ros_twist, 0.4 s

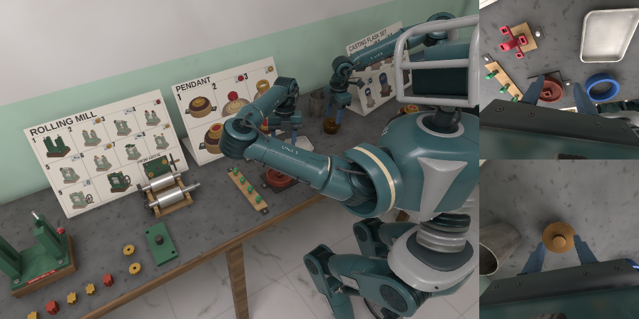R 435 -82 69, 0 -1 -100, -99 13 0, 55. L 383 200 85, -15 10 -98, -50 -87 -1, 56. Base. Camera -256 700 748, 66 -34 -67, -50 -87 -6

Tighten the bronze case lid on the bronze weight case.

right_twist: {linear: {x: -0.043, y: 0.007, z: 0.171}, angular: {x: 0.00, y: 0.00, z: 0.00}}
right_gripper: {position: 0.055}
left_twist: {linear: {x: 0.000, y: 0.000, z: 0.000}, angular: {x: 0.00, y: 0.00, z: 0.00}}
left_gripper: {position: 0.056}
cmd_vel: {linear: {x: 0.000, y: 0.000}, angular: {z: 0.000}}
